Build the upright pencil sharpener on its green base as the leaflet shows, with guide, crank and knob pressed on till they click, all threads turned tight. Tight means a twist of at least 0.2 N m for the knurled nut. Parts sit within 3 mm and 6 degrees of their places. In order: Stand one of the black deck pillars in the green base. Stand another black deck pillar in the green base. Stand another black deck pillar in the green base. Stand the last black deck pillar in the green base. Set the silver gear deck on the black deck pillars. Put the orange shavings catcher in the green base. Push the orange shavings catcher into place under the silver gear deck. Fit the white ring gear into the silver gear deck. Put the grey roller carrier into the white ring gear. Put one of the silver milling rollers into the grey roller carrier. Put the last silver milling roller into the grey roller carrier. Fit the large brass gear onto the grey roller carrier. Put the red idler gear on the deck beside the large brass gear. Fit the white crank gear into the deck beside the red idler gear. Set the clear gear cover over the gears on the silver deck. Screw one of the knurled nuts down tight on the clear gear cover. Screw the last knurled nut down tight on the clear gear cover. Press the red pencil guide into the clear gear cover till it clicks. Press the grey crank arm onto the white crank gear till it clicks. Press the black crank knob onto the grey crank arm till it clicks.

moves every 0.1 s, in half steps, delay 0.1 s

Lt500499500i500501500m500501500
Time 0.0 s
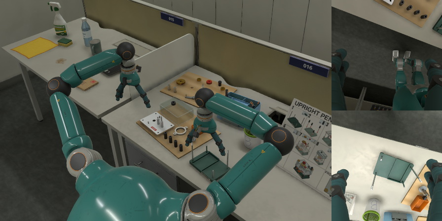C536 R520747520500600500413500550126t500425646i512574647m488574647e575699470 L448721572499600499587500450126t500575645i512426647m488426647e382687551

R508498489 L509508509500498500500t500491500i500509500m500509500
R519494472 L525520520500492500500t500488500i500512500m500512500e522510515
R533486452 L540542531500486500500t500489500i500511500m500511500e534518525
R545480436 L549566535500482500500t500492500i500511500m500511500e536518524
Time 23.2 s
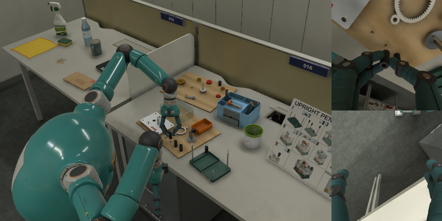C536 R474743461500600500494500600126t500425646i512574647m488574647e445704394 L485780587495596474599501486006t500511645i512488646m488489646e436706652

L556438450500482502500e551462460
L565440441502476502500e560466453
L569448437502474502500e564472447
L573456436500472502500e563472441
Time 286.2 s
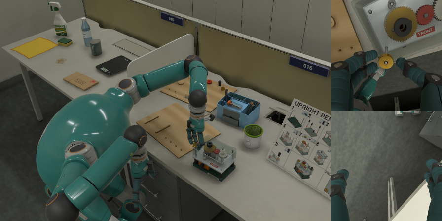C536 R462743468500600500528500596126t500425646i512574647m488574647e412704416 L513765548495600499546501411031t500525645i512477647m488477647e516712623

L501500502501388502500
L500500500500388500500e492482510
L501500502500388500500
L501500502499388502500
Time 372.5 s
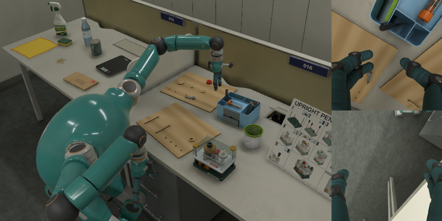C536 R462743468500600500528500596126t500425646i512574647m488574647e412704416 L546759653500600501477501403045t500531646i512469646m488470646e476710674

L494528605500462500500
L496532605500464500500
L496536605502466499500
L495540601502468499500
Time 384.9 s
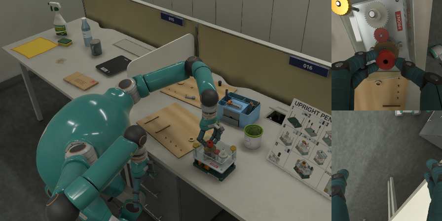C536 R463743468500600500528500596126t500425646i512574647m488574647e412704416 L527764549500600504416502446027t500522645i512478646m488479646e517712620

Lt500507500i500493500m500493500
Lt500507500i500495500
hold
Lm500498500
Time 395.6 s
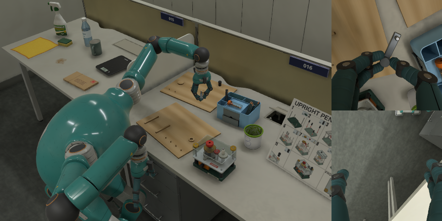C536 R462743468500600500528500596126t500425646i512574647m488574647e412704416 L526758624499600502597501524007t500512645i512488646m488488646e474709675

L517472398500570500500e578492445
L517476398502568499500e574486438
L516476398502568499500e571488433
L516480398500570500500e567492428
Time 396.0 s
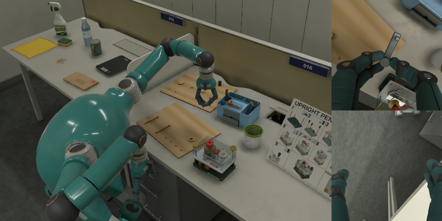C536 R462743468500600500528501596126t500425646i512574647m488574647e412704416 L529752602500600504596501472007t500512645i512488646m488488646e491707663

L516482400500570500500e560488423
L516484400501570498500e555492421
L514486401501568498500e550496418
L514488401499568498500e544498417
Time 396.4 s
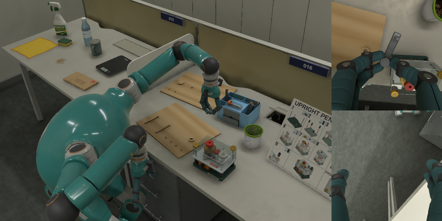C536 R462743468500600500528500596126t500425646i512574647m488574647e412704416 L533748583502600504573502432007t500512645i512488646m488488646e505705646

L517492402499570498500e537498417
L516498406499570498500
L514502409499570498500
L513510413499568498500
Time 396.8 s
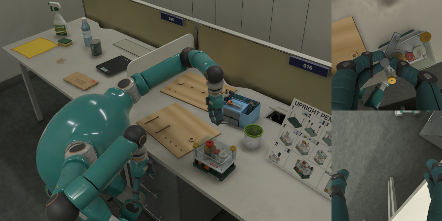C536 R462743468500600500528500596126t500425646i512574647m488574647e412704416 L536746562504600503529501404007t500512645i512488646m488488646e513705627

L513516420499564496500
L511522435499554496500
L508528448499544498500t500491497m500509496
L505538465499530498500
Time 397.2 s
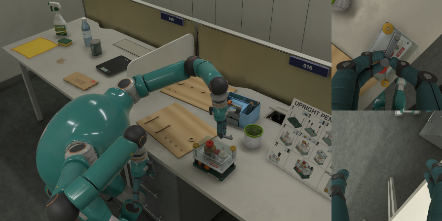C536 R462743468500600500528500596126t500425646i512574647m488574647e412704416 L539749542506600500476501403007t500512645i512488646m488488646e517708612

L504542478499516498500
L501526489
hold
L500500500498500501500
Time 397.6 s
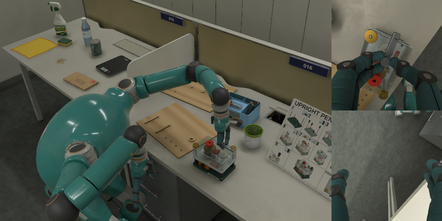C536 R462743468500600500528500596126t500425646i512574647m488574647e412704416 L540757536506600499462502407007t500513645i512488646m488489646e519712608

Lm500507498
L500500500500500500500
L500500500
L501504502493502498500
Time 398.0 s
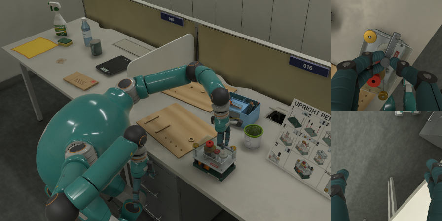C536 R462743468500600500528500596126t500425646i512574647m488574647e412704416 L540757536506600498462501407007t500513645i512488646m488489646e519712608

L503508503487504497500
L501506504489502499500
L501504502
L500504500
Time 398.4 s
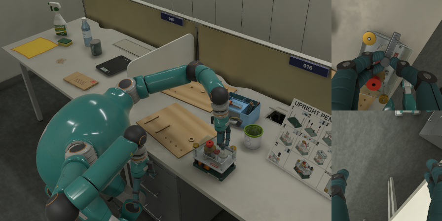C536 R462743468500600500528500596126t500425646i512574647m488574647e412704416 L541758537507599492461496408007t500513645i512488646m488489646e519714612

L500504500
L500504500
hold
L500504500
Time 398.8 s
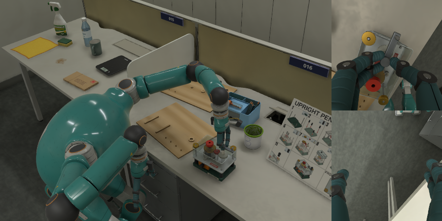C536 R462743468500600500529500596126t500425646i512574647m488574647e412704416 L541759537507599492461495408007t500513645i512488646m488489646e519714613

L500504500
L500506500
L500506500
hold
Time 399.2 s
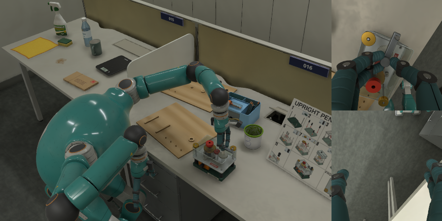C536 R462743468500600500528500596126t500425646i512574647m488574647e412704416 L541760536507599492461495408007t500513645i512488646m488489646e519715613

hold
hold
L500506500t500483491i500513494m500513494
L500514500t500474485i500520490m500521490
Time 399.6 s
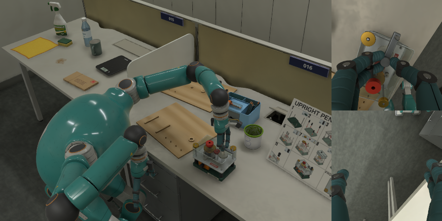C536 R462743468500600500528500596126t500425646i512574647m488574647e412704416 L541760536507599492461495408007t500513645i512488646m488489646e519715613

L500518500t500473484i500522489m500522489
L500520500
L500526500
L501530502m500520491
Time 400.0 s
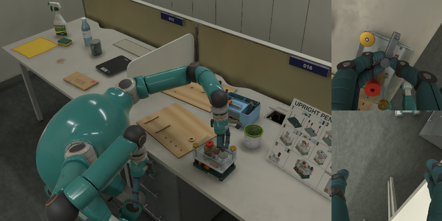C536 R462743468500600500528500596126t500425646i512574647m488574647e412704416 L540762536508599492461495408004t500511644i512490645m488490645e519716613

L501528502t500473484i500520491
hold
hold
L501514502e499496498
L501504502
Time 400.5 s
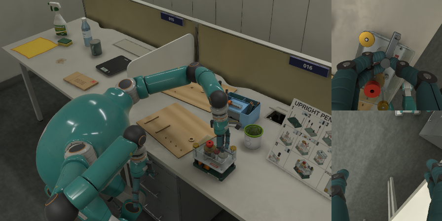C536 R462743468500600500528500596126t500425646i512574647m488574647e412704416 L540762536508599491461495408004t500511644i512490644m488491644e519716613

L502494499
L500486500
L500486500
hold
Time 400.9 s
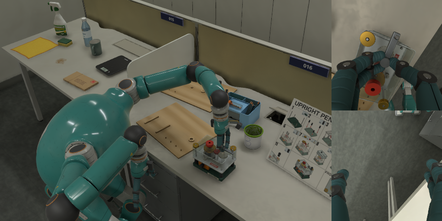C536 R462743468500600500529500596126t500425646i512574647m488574647e412704416 L540761537507599492461496408004t500511644i512489645m488490645e519714613

hold
L500502500t500478488i500517492m500517492
L500508500t500483491i500514494m500513494
L500510500t500486494i500511496m500511496
Lt500488495i500510497m500510497
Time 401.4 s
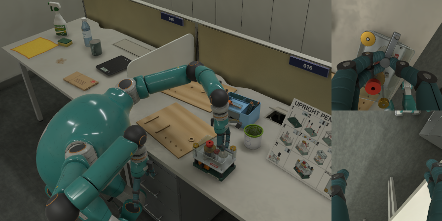C536 R462743468500600500528500596126t500425646i512574647m488574647e412704416 L540761537507599492461496408005t500511644i512489645m488490645e519714613

Lt500489495i500508497m500508497
Lt500490495i500507497
Lt500492497i500505498m500506498
Lt500497499i500502499m500502499
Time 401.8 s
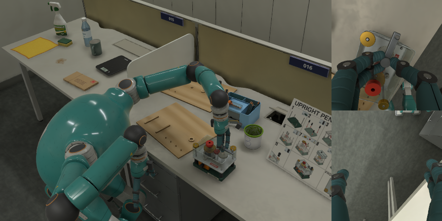C536 R462743468500600500528500596126t500425646i512574647m488574647e412704416 L540762537507599492461496408006t500512645i512489646m488490646e519715613

Lt500501500i500499500m500499500
Lt500502500i500498500m500498500
Lt500503499i500497500m500497500
Lt500503499i500496500m500495500
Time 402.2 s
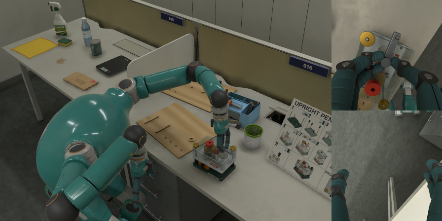C536 R462743468500600500528500596126t500425646i512574647m488574647e412704416 L540762536507599492461496408009t500514645i512488646m488489646e519715613

Lt500509500i500490501m500488501
Lm500490501
hold
Lm500498500
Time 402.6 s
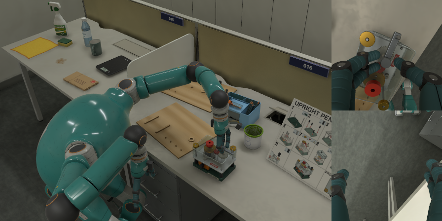C536 R462743468500600500528500596126t500425646i512574647m488574647e412704416 L540762537507599492461495408022t500520645i512481646m488481646e519715613

hold
hold
L500496500
L500480500
L501460502
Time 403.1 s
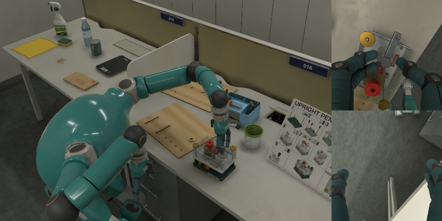C536 R462743468500600500528500596126t500425646i512574647m488574647e412704416 L540762537507599492461495408030t500524645i512477647m488477646e519715613

L501442512500492500500
L504436528500480500500
L505450548501462502500
L508470566501444504500
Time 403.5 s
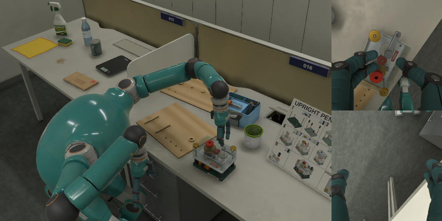C536 R462743468500600500528500596126t500425646i512574647m488574647e412704416 L541751539508599492467495406030t500524645i512477647m488477646e517710614

L507480579502434506500
L509486587502428506500
L509492593502428506500e477490567
L510496595500426506500e472490570
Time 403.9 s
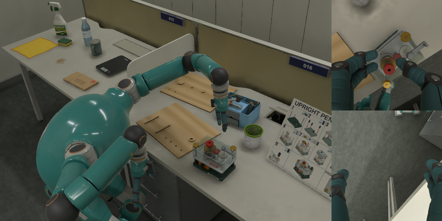C536 R462743468500600500528500596126t500425646i512574647m488574647e412704416 L542746553508600496507496400030t500524645i512477647m488477646e514707626

L511498599499426504500
L511500601499426504500
L511502601497428505500
L511504601497428505500
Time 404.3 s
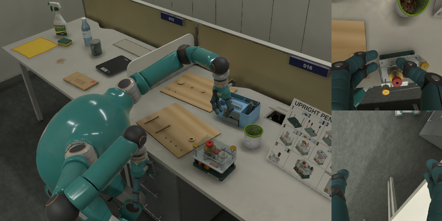C536 R462743468500600500528500596126t500425646i512574647m488574647e412704416 L544745577505600499564496423030t500524645i512477647m488477646e508706641

L510506603497426503500
L510506603497426503500
L510508605497428503500
L512510605496428501500
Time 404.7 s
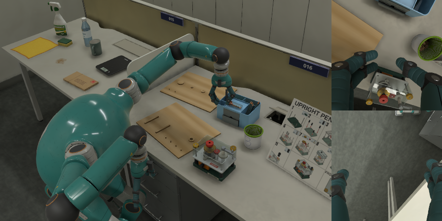C536 R462743468500600500528500596126t500425646i512574647m488574647e412704416 L546746599503600499595497469030t500524645i512477647m488477646e498708655

L512512605496426501500
L510512605496426501500
L508514606496428499500
L508516606495428497500
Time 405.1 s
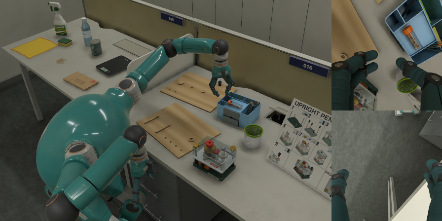C536 R462743468500600500528500596126t500425646i512574647m488574647e412704416 L549749622503600497597498524030t500524645i512477647m488477646e488709665

L510516605495426497500
L510518603495426497500
L510520603497428497500
L510522603497428497500
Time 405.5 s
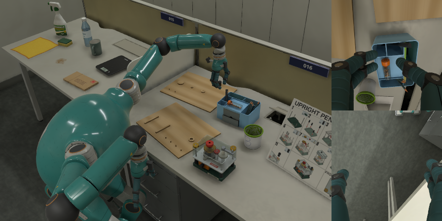C536 R462743468500600500528500596126t500425646i512574647m488574647e412704416 L551752645507600495570499572030t500524645i512477647m488477646e478710672

L509522601497428497500
L509524601499428496500
L509528599501428496500
L509530599500426494500
